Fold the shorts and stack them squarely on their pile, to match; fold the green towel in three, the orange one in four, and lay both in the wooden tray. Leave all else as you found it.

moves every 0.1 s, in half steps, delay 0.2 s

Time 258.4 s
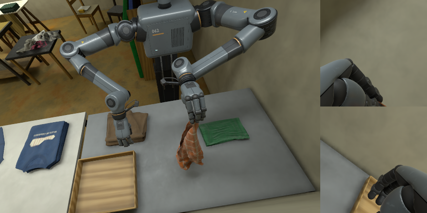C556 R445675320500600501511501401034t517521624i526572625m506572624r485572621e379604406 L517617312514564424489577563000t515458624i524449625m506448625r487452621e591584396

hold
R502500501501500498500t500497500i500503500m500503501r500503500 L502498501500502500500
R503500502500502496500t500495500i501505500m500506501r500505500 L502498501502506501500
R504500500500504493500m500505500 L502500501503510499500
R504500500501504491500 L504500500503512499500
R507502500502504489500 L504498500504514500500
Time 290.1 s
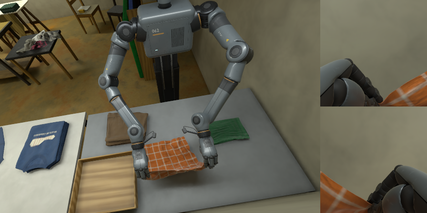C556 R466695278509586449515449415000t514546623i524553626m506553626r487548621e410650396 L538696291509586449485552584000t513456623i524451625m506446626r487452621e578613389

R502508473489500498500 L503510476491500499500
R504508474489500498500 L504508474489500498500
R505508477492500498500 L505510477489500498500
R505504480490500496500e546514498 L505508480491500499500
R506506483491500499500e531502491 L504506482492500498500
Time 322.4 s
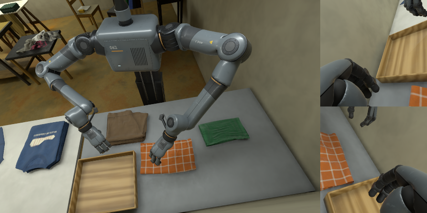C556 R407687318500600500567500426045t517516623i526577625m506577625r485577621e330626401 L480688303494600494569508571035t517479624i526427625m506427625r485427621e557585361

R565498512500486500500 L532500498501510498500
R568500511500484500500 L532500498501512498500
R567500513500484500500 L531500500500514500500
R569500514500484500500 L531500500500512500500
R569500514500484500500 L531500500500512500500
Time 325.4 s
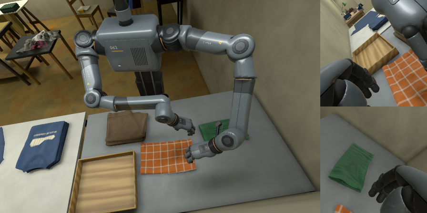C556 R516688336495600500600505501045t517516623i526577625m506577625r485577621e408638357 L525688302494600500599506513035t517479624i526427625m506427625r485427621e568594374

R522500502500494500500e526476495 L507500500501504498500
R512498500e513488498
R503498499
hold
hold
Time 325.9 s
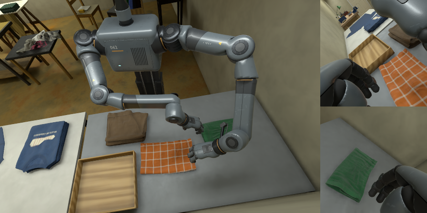C556 R525688337495600500600505507045t517516623i526577625m506577625r485577621e418632356 L529688302495600500600505508035t517479624i526427625m506427625r485427621e568595373

hold
R500506500 L500506500
R500516500e500516500 L500516500e500516500
R500526500e498528499 L500526500e500528500
R500536500e498538499 L500536500e502538501
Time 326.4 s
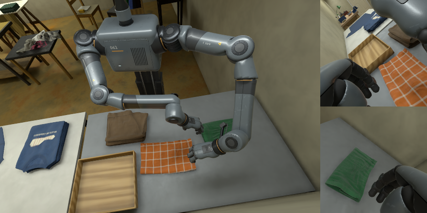C556 R525688337495600500600505507045t517516623i526577625m506577625r485577621e418633357 L529689302495600500600505508035t517479624i526427625m506427625r485427621e568595373

R500544500e500542500 L500544500e500544500
R499552502e501548503 L500552500e499550497
R500550500e501546503 L500550500e499546497
R500544500e500542500 L500544500e498542499
R500542500e500542500 L500542500e500544500
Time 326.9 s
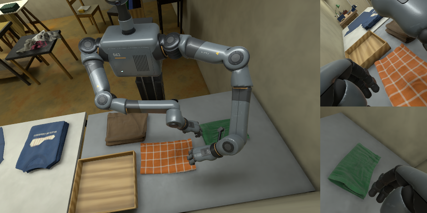C556 R525701337495600500600505507045t517516623i526577625m506577625r485577621e418643357 L529700302495600500600505508035t517479624i526427625m506427625r485427621e568606373

R499542502e500544500 L499542502e500544500
R499542502e500544500 L499544502e500544500
R500542500e500542500 L500542500e500542500
R500540500e500540500 L500538500e500540500
R500540500e500540500 L500538500e500540500
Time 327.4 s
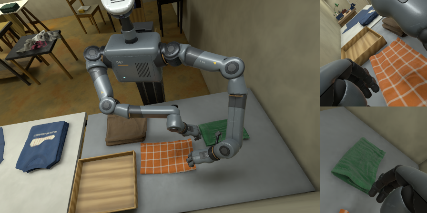C556 R525713337495600500600505507045t517516623i526577625m506577625r485577621e418655357 L528713302495600500600505508035t517479624i526427625m506427625r485427621e568618373

R498540499e500542500 L500540500e500542500
R500540500e500542500 L500542500e500542500
R500540500e500542500 L500542500e500542500
R500542500e500542500 L500542500e500542500
R499542502e500542500 L499542502e500542500
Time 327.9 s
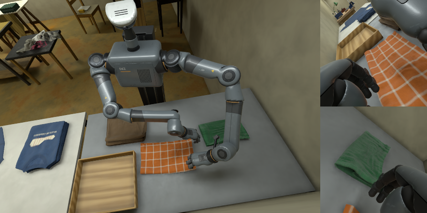C556 R525723337495600500600505507045t517516623i526577625m506577625r485577621e418666357 L529723302495600500600505508035t517479624i526427625m506427625r485427621e568629373

R499540502e498540499 L499540502e500540500
R500538500e498540499 L500538500e500540500
R500534500e498540499 L500532500e501538503
R500524500e499534497 L500524500e502532504
R500514500 L500512500
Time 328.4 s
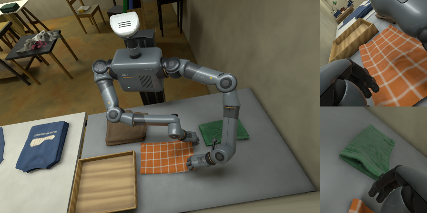C556 R525735337495600500600505507045t517516623i526577625m506577625r485577621e418678357 L529735302495600500600505508035t517479624i526427625m506427625r485427621e568641373

hold
hold
hold
hold
L499504502
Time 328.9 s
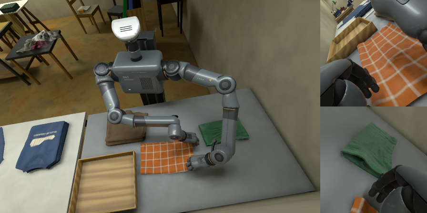C556 R525737337495600500600505507045t517516623i526577625m506577625r485577621e418682356 L529737302495600500600505508035t517479624i526427625m506427625r485427621e568645373

R502504501e501490494 L499508502
R503506499e502484492 L500510504
R504508498e506486494 L500510504
R505510499e507488497 L501514503
R504514500e508492498 L500518504
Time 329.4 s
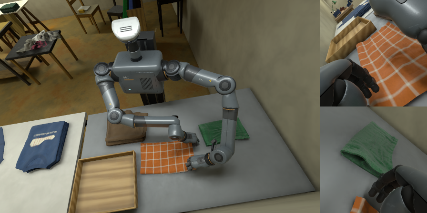C556 R526738337495600500600505507045t517516623i526577625m506577625r485577621e418680356 L529739303495600500600505508035t517479624i526427625m506427625r485427621e568645373

R504514500e505492499 L501518503
R503516502e505492499 L499516502
R500514500e504492498 L499516502
R500512500e504490498 L500514500
R500508500e504490498 L500510500
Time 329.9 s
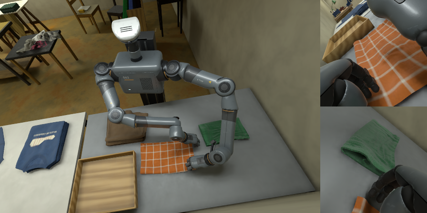C556 R527742337495600500600505507045t517516623i526577625m506577625r485577621e420678355 L529743303495600500600505508035t517479624i526427625m506427625r485427621e568647373

R500506500e502490497 L500506500
hold
hold
hold
R499502502
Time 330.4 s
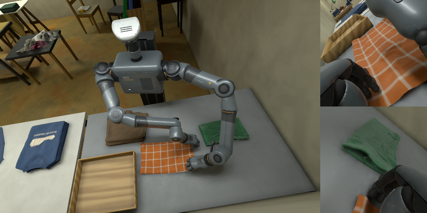C556 R527744337495600500600505507045t517516623i526577625m506577625r485577621e421675354 L529745303495600500600505508035t517479624i526427625m506427625r485427621e568649372

R499504502 L500504500
R500506500 L500506500
R500506500 L499506502
R500506500 L500504500
R498504499 L500504500
R498506499 L500506500
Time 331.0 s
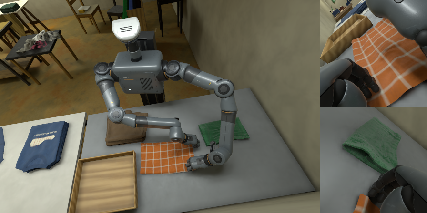C556 R527745337495600500600505507045t517516623i526577625m506577625r485577621e421676354 L529746303495600500600505508035t517479624i526427625m506427625r485427621e567649372

L500506500
L498506499
L498506499
L500508500t499500500
L500506500t499500500
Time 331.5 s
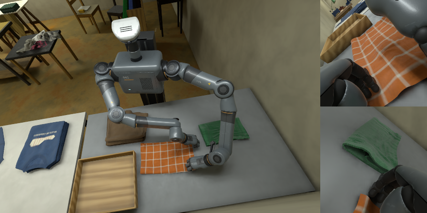C556 R527745337496600500600504507044t517516623i526577624m506577624r485577621e421676355 L529747303495600500600505508036t517479624i526427625m506427625r485427621e567650371

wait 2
R497504501t500505500i500496500m500495500r500495500 Lt499495500i499506500m500505500r501506500
R496504500 L497506501501502503500
R494504499t500505500i500495500m500495500r500495500 L493506500i499506500m500505500r501506500
R492504498t500504500i500496500m500495500r500495500 L493506500501500503500t500495500i499506500m500505500r501506500
R492504498498500503500t500503500i500496500m500495500r500495500 L493504500500500504500i499506500m500505500r501506500
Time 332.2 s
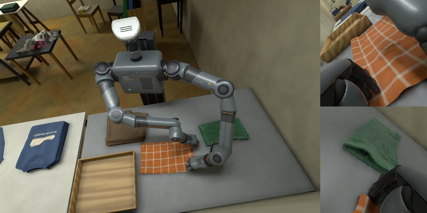C556 R527745337496600500600504507038t517520623i526575624m506573624r485574621e421676355 L529747303495600500600505507030t517478624i525432625m506431625r485431621e567650371

R492504498t500503500i500496500m500495500r500495500 L493504500t501494500i499507500m500505500r501506500
R492506498500500504500t500503500i500496500m500495500r500495500 L493506500500500504500t501494500i499507500m500505500r501506499
R492506498t500504500i500496500m500495500r500495500 L493506500t500494500i499507500m500505500r501506499
R492506498500500504500t500504500i500495500m500495500r500495500 L493506500500500504500t500494500i499507500m500505500r501506500
R490506496t500504500m500495500r500495500 L493504500t500493500i499508499m500505500
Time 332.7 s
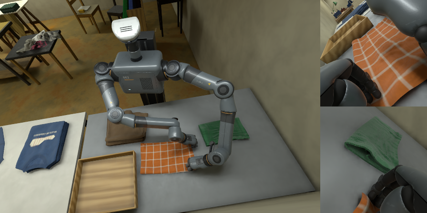C556 R525745337494600499600506507028t517524623i526571625m506566624r486566621e420676354 L527747303493600499599507508017t517473624i525441625m506438625r486440621e567651371

R490504496500500504500t500504500i500495500m500495500r500495500 L494506499501502505500t500493499i499508498m500505499r500505500
R490506496499500506500t500504500i500495500m500495500r500495500 L494506499500502507500t501492499m500506499r501506500
R492506498499500506500t500504500i500495500m500495500r500495500 L496504500499500506500t501492499m500505500r501506500
R494504499500500507500t500504500i500495500m500495500r500495500 Lt501496499m500505500
R494506499500500507500t500504500i500495500m500495500r500495500 L499506502t501498499m500506499
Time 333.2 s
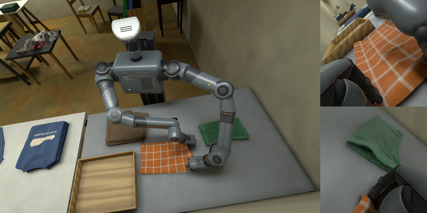C556 R524745337492600499599508507015t517530623i525565625m506558625r486558621e419676354 L525747303489599499599511507003t516467624i524450625m506446624r487448621e567652371

R495506497499500506500t500504500i500495500m500495500r500495500 L499506502502500501500t501490497i500504498m500503498
R495504497499500506500t500505500i500495500m500494500r500495500 L500506500t503476492i499511496m500505497
Rt500506500i500496500m500494499r500495500 Lt505465485i499517492m500508495
Rt500506500i500495500 Lt506464482i498519490m500510494
R498506499t500502499i500495500 Lt508466483i498520490
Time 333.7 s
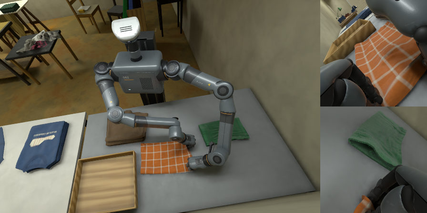C556 R523745337487599499599513507003t517535624i524557625m506552626r487551621e421675354 L525747303488599499599513507000t516464624i524451624m506449625r487452621e567652371

Ri499494500m500497499 Lm500510495
Ri499494499
R497504498t500511497i500496498m500496498 L500504500
Rt502525492i499490495m500493496 Lt508471484i499518490
Rt504537484i499483491m500489494
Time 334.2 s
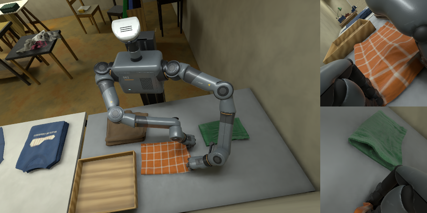C556 R523746337487599499599513507001t517533624i524552625m506549626r487547621e421674354 L525748303487599499599513507000t513455621i523454623m506449624r487452621e567652371

Rt505539481i498480490m500487493
Ri498479489
Rm500486492 L500502500
R498500499501500498500e498490496 L498498499
R498494499e495484492 L498494499501500498500
R498490499500500496500e495482490 L497490501500500496500m500512494
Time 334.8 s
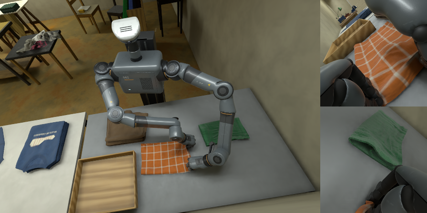C556 R522746337486599499599514507000t517537624i524553625m506551626r487547621e421674354 L525748303487599499599513507000t513455621i523454623m506449624r487452621e567652371

R497484498500500496500e489484491 L497484501
R496478500501500494500 L496478500500500496500
R495478501501502494500 L495478501501500494500
R494478499501502494500 L494476499500500493500
R494480499500500493500 L494478499500500493500
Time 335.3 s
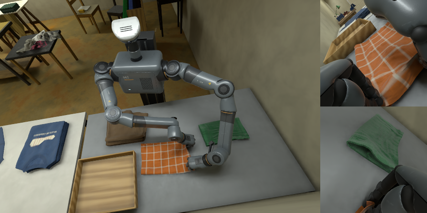C556 R522742336490600499599510507000t517537624i524553625m506551626r487547621e418670351 L525744303490600499599510507000t513455621i523454623m506448625r487452621e567649372

R493480500501500491500 L491478499501500494500
R493480500502500492500 L491480499501500494500t508472485i499514492m500511494r500496500
R493484500501500494500 L493482500501500494500
R493488500 L495486501500500496500
R496492500499500497500 L496492500499500497500t506479489i499511494m500508495
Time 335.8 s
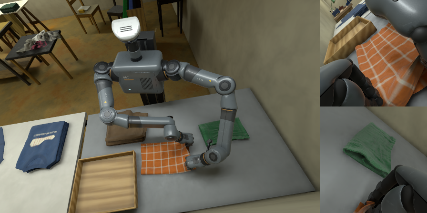C556 R520736336497600500600503507000t517537624i524553625m506551626r487547621e412670349 L523738303497600500600503507000t513455621i523454623m506448625r487452621e568645372

R498494499 L496494500t504486493i499507497m500506497
L497498501501502498500t503494497i500502499m500503499
Lt502502500i500498501m500501500
L500500500500500500500t501504500i500497501m500501500
Lm500501500
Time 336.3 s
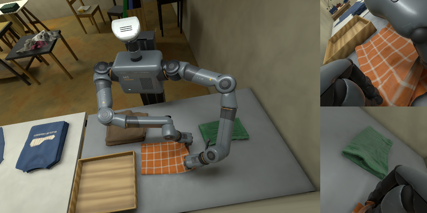C556 R519734336500600500600500507000t517537624i524553625m506551626r487547621e409670349 L522736303500600500600500507000t513455621i524451624m506447625r487448621e567643372

Lm500500501
R501502503 Lt501503501i500497501m500497501r500497500
R502504501 L500500500t500514502i501485503m500490501r499491500
R504506500 L503502499t500526502i502476502m500472502r498474501
R508506502500498500500 L504504500t501526501i502474499m500473499r498473500
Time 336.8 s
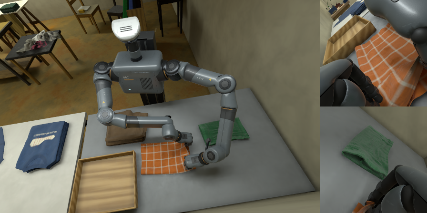C556 R520734336500600500600500507000t517537624i524553625m506551626r487547621e409670349 L522736303500600500600500507000t514460621i524448625m506447626r487448621e567643372

R510508504 L506504501499500502500i502482499
R511512502 L508504502i501491498
R511514502 L509506501501500503500
R510516504 L509506501501498503500t501501500
R508516502 L509508501t501499500i500500499m500501499
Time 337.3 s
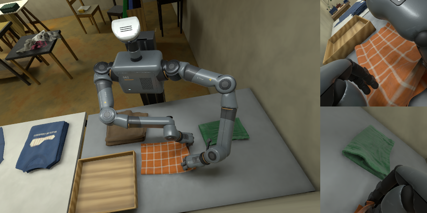C556 R522737337499600500600501507000t517537624i524553625m506551626r487547621e412671350 L524737303499600500600501507054t516488623i527418626m506417625r484419621e568643373

R508516502 L509510501
R507516500499500497500 L506510501
R504514500 L506508501499500502500
R503510499500500500500 L504506500
R502508501 L504504500
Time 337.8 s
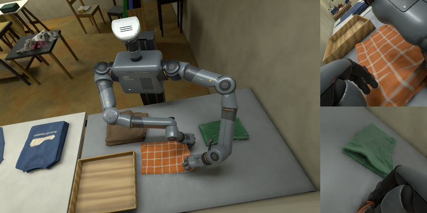C556 R524741337500600500600500507000t517537624i524553625m506551626r487547621e415673351 L526739303498600500600502508054t516488623i527418625m506418624r484418621e568645373

R502506501 L502504501
hold
L500500500
hold
hold
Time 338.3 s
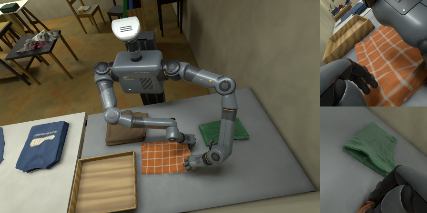C556 R525743337500600500600500507000t517537624i524553625m506551626r487547621e416674352 L527741303497600500600503508054t516488623i527418624m506418624r484418621e568646373

R500498500t504532485i499483492m500490494r500504501
R498496499t501508496i500504499m500509499r498519503
R499496497t500478500i502525501m500530499r497537502
R499496497t500466500i503529500m500531499r497536499
R500496500t500466500i502524500r498521497
R500496500t500483499i502516499m500513499r499508497
R498496499i501508499
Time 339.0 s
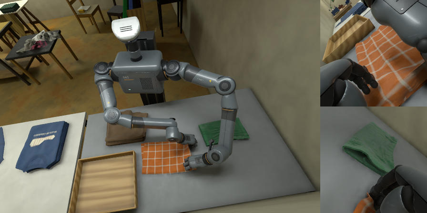C556 R525743337500600500600500508024t517529624i525568626m506571626r485575624e416674352 L527741303497600499600503508054t516488623i527418624m506418624r484418621e568646373

R498496499
R499496497i500501500r500501500
R499496497
R498496499
R498496499
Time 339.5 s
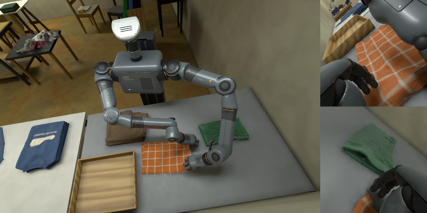C556 R524742336500600500600500508068t517504623i527589624m506589625r484589621e416674352 L527741303497600499600503508054t516488623i527418624m506418624r484418621e568646373

R498496499
R497496501
hold
R500498500
hold
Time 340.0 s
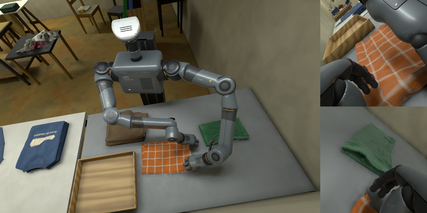C556 R524741336500600500600500507069t517504623i527589625m506589625r484589621e415673351 L527741303497600499600503508054t516488623i527418624m506418624r484418621e568646373

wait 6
R502500501t500503500r500497500 Lt500499500i500501500r500504500
R504502500t500509500i500496500m500498499 L498504499t501491500i500505500m500502500
R504504500t500503500i500498500m500498500r500498500 L498508499501502498500t500497500i500502500r500502500
R504506500501500498500t500506500i500497500m500498500r500499500 L498510499t500494500i500503500m500502500r500501500
R504508500t500498500i500499500m500498500 L498510499t501485498i499509499m500506499
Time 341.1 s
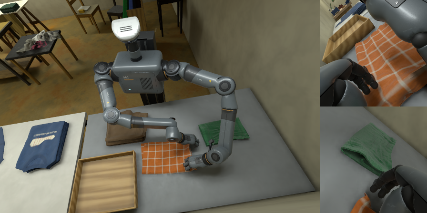C556 R525741336500600500600500508065t517507623i527588625m506589625r484587621e416673352 L527741303497600499600503508051t517486623i527419624m506418624r485421621e568646373

R503508499e504498500 L497512501t500499500i500501500m500501500
R502508501e503494499 L499512502t500506500m500501500
R500508500e504490498 L502512501501500498500m500499501
R500508500e504488498 L500508500
R500506500e504488498 L500504500
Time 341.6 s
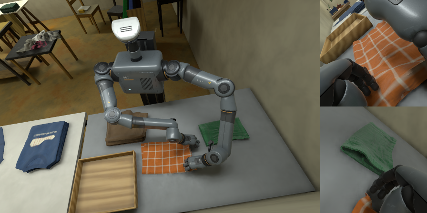C556 R526743336501600501600499508061t517508623i527586625m506586624r484586621e417673352 L526744303498600500600502507043t517482623i526423624m506422624r485422621e567648372

Re503494499 L500502500
hold
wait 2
R500502500 L499502502
R500504500 L500504500
R500504500 L500504500
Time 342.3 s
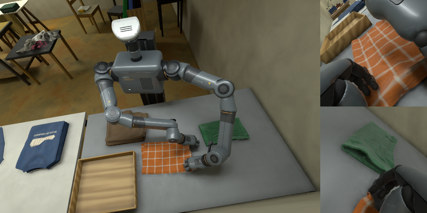C556 R526744336501600501600499508062t517508623i527586625m506586624r484586621e418671352 L526745303499600500600501507046t517484623i526422624m506422625r485422621e567648371

R500506500 L500506500
R500506500 L497506501
R500506500 L498506499
R497506501 L500506500
R497506501 L500506500
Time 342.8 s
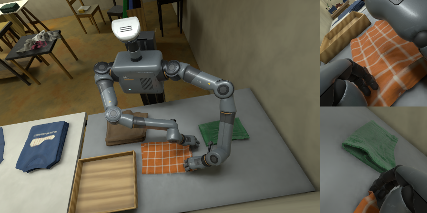C556 R526746336501600501600499508062t517508623i527586625m506586624r484586621e418672352 L526747303499600501600501507046t517484623i526422624m506422625r485422621e567649371

L500506500
L502508501
Rt501499501 Lm500499500
L503506499
hold
R498508499t502499500 Lt500500501i500499501
hold
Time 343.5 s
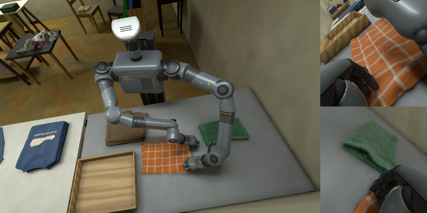C556 R526746336500600500600500508062t516508624i527586625m506586624r484586621e419672352 L526748303498600500600502507046t517484623i526422624m506422624r485422621e566650370

hold
L502508501
hold
Li500499500
Rt501505500i500495500m500495500r500495500 L500508500t500495500i499506500m500505500r500505500
R497508498500502500500 L498508499
R494508499i500495500m500495500r500495500 L496506500t500494500m500505500r500505500
R494506499t500505500i500495500m500495500r500495500 Lt500495499i499507499m500505500r501506500
R494506499t500505500m500495500r500495500 L498508499t500495499i499507499m500505500r501506500
R494506499t500505500i500495500m500495500r500495500 L498508499t500495500m500505500r501506500
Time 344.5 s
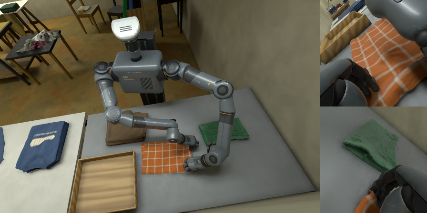C556 R525746336500600500600500507055t516510623i527582625m506581624r484581621e418672352 L525748303498600500600502507037t517480624i526427625m506427624r485427621e566650370

R494506499t500505500i500495500m500495500r500495500 L496506500i500504500m500505500r501506500
R494506499i500495500m500495500r500495500 L496506500t500496500i500504500m500505500r501506500
R494508499t500504500i500495500m500495500r500495500 L496508500500500500500t500494500i500504500m500505500r501506500
R494508499t501504500i500495500m500495500r500495500 L496508500i500504500m500505500r501506500
R494508499t501505500i499495500m500496500r500495500 L496506500499500502500t500494500i500504500m500505500r501506499
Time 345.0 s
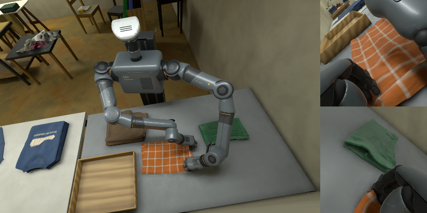C556 R524746336500600500600500507041t516516623i526574625m506573624r485574621e417672351 L524748303499600500600501507025t517476624i525434624m506434624r486436621e566650370

R494508499i499495500m500495500r500495500 L496508500t501493499i500504500m500505500r501506499
R494508499500500500500t500504500i499495500m500495500r500495500 L496508500t501493499i500504500m500505500r501506500
R493508500t500504500i499494500m500495500r500495500 L493508500501500503500t501493499i500505500m500505500
R491508499502500501500t500504500i499494500m500495500r500495500 L494506499t500494500i500504500m500505500r500505500
R492508498t501504500i499494499m500495500r500495500 L496506500501502503500i500504500m500505500r500505500
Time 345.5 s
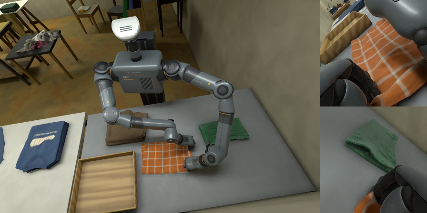C556 R522746336500600500600500507029t516520623i525566625m506566624r486566621e415672351 L523748303498600500600502507013t517470624i525440624m506442625r487446621e566650370

R494508499t501504500i499494499m500495500r500495500 Lt500495500i500504500m500505500
R494506499499500502500t501504501i499495500m500495500r500495500 Lt500493500i500505500m500505500
R494508499t501504500i500496500m500495500r500495500 Lt500493500i500505500m500505500
R494508499t501505500i500496500m500495500r500495500 Lt500491499i499506499
R492508498502500501500t500505500i500495500m500495500r500495500 Lt500492498i500504499m500503499
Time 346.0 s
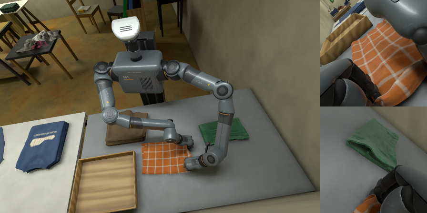C556 R521746336499600500600501507015t516527623i524557624m506558625r486558621e414671351 L522747303496600500600504507002t517466625i524446625m506449625r487452621e566650370

R494508499i500495500m500495500r500494500 Lt502479493i499511496m500507496
R496508500501500503500t500504501i499495500m500494500r501494500 Lt504466485i499518492m500511494
Rt500505500i500495499m500494499 L500506500t506458479i498523489m500514493
R497508498t500507500 Lm500514492
Rt502516495i499491496m500494497 L500508500
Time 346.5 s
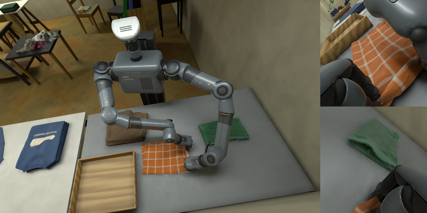C556 R519745336498600500600502507005t516531624i524552625m506552626r487550622e413671350 L522747303496600500600504507000t517464625i524448625m506449626r487452621e566650370

Rt504529489i499483493m500490495
R498508499t506539481i498476488m500486492
hold
hold
R497504501 L500504500
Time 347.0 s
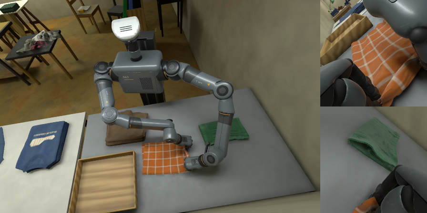C556 R519745336497600500600503507000t516533624i524550625m506551626r487548621e413671350 L522747303496600500600504507000t516464625i524449625m506449626r487452621e566650370

R496500500 L500500500
R497494498501500498500 L500494500501498498500
R498486499 L498488499
R497480501 L496480500499500497500
R496478500 L495476501
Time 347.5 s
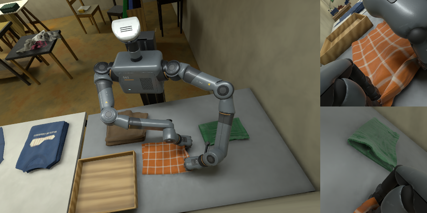C556 R519745335498600500600502507000t516534624i524550625m506551626r487548621e412671350 L522747303497600500600503507000t516464625i524449625m506449626r487452621e566650370

R496476500499500497500 L495476501501500498500
R496476500 L494476499
R493478500 L492476498501500498500
R491480499 L493478500
R493482500501500498500 L493480500
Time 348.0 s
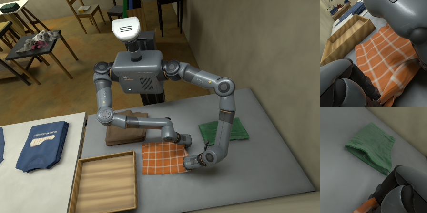C556 R518738335499600500600501507000t516534624i524550625m506551626r487548621e410668349 L520740302498600500600502507000t516464625i524449625m506449626r487452621e567646371

R494484499 L493484500
R495488501 L494488499
R496492500 L496492500501500498500
hold
hold
